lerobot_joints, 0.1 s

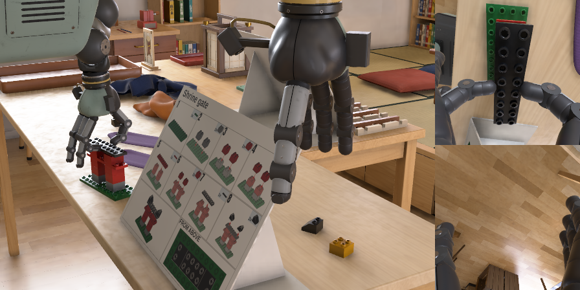R joints 39 137 -54 140 -60 18 75, 202 -504 1114, 1 -1 -100, 82 58 1, 126, tips 0 -75 145, 23 74 147, 0 74 147, -23 74 147. L joints 68 73 -110 137 -62 -38 -24, 272 302 874, 7 2 -100, 98 17 7, 25, tips 0 23 128, 23 -78 145, 0 -20 130, -23 -78 145. Torso joints 837. Base. Camera -175 -981 1336, 47 82 -32, 87 -50 -1
{"right_j1.pos": 39.1, "right_j2.pos": 136.6, "right_j3.pos": -54.4, "right_j4.pos": 140.1, "right_j5.pos": -59.5, "right_j6.pos": 17.5, "right_j7.pos": 74.8, "right_grip.pos": 100, "right_thumb_x.pos": 0.0, "right_thumb_y.pos": -75.3, "right_thumb_z.pos": 145.1, "right_index_x.pos": 23.0, "right_index_y.pos": 73.6, "right_index_z.pos": 146.7, "right_middle_x.pos": 0.0, "right_middle_y.pos": 73.6, "right_middle_z.pos": 146.7, "right_ring_x.pos": -23.0, "right_ring_y.pos": 73.6, "right_ring_z.pos": 146.7, "left_j1.pos": 68.2, "left_j2.pos": 72.7, "left_j3.pos": -110.4, "left_j4.pos": 136.6, "left_j5.pos": -61.6, "left_j6.pos": -37.5, "left_j7.pos": -24.4, "left_grip.pos": 20, "left_thumb_x.pos": 0.0, "left_thumb_y.pos": 23.1, "left_thumb_z.pos": 128.4, "left_index_x.pos": 23.0, "left_index_y.pos": -77.9, "left_index_z.pos": 145.3, "left_middle_x.pos": 0.0, "left_middle_y.pos": -19.9, "left_middle_z.pos": 129.9, "left_ring_x.pos": -23.0, "left_ring_y.pos": -77.9, "left_ring_z.pos": 144.9, "t1.pos": 836.7, "forward.pos": 0.0, "left.pos": 0.0, "turn_left.pos": 0.0}

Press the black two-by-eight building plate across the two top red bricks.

{"right_j1.pos": 39.1, "right_j2.pos": 136.6, "right_j3.pos": -54.2, "right_j4.pos": 140.1, "right_j5.pos": -59.6, "right_j6.pos": 17.7, "right_j7.pos": 75.0, "right_grip.pos": 100, "right_thumb_x.pos": 0.0, "right_thumb_y.pos": -75.3, "right_thumb_z.pos": 145.1, "right_index_x.pos": 23.0, "right_index_y.pos": 73.6, "right_index_z.pos": 146.8, "right_middle_x.pos": 0.0, "right_middle_y.pos": 73.6, "right_middle_z.pos": 146.8, "right_ring_x.pos": -23.0, "right_ring_y.pos": 73.6, "right_ring_z.pos": 146.8, "left_j1.pos": 67.4, "left_j2.pos": 72.5, "left_j3.pos": -110.7, "left_j4.pos": 135.6, "left_j5.pos": -60.4, "left_j6.pos": -37.9, "left_j7.pos": -25.5, "left_grip.pos": 8, "left_thumb_x.pos": 0.0, "left_thumb_y.pos": 11.7, "left_thumb_z.pos": 122.5, "left_index_x.pos": 23.0, "left_index_y.pos": -77.7, "left_index_z.pos": 145.4, "left_middle_x.pos": 0.0, "left_middle_y.pos": -3.5, "left_middle_z.pos": 122.7, "left_ring_x.pos": -23.0, "left_ring_y.pos": -78.3, "left_ring_z.pos": 144.7, "t1.pos": 836.2, "forward.pos": 0.0, "left.pos": 0.0, "turn_left.pos": 0.0}
